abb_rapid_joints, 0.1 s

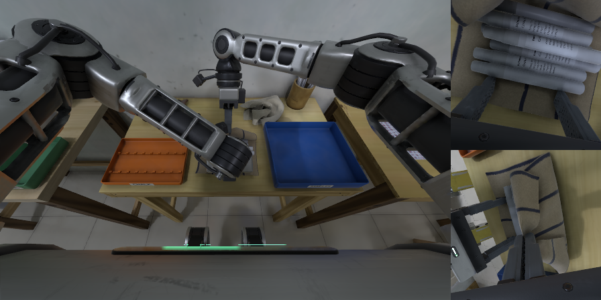R joints 84 7 -92 64 109 -100 -31, 423 -9 96, -45 0 -89, 89 0 -45, 2. L joints 90 6 -117 119 -125 78 122, 334 -10 16, 39 0 -92, 0 -100 0, 80. Torso joints 330. Base. Head 0 56. Camera 111 0 441, 56 0 -83, 0 -100 0
T_ROB_R: MoveAbsJ [84.5,7.3,-91.5,64.4,109.0,-100.0,-31.4], vmax, fine, tool0;
T_ROB_R: g_MoveTo 1.9;
T_ROB_L: MoveAbsJ [90.4,5.8,-116.9,118.8,-124.6,77.9,122.1], vmax, fine, tool0;
T_ROB_L: g_MoveTo 79.8;
Set_torso [330.3];
Set_base [0.0,0.0,0.0];
Set_head [-0.1,56.1];

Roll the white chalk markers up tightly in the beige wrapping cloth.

T_ROB_R: MoveAbsJ [84.6,7.7,-91.3,65.4,109.4,-100.2,-30.7], vmax, fine, tool0;
T_ROB_R: g_MoveTo 0.0;
T_ROB_L: MoveAbsJ [90.2,5.8,-117.0,118.7,-124.6,77.7,122.1], vmax, fine, tool0;
Set_head [-0.2,56.0];
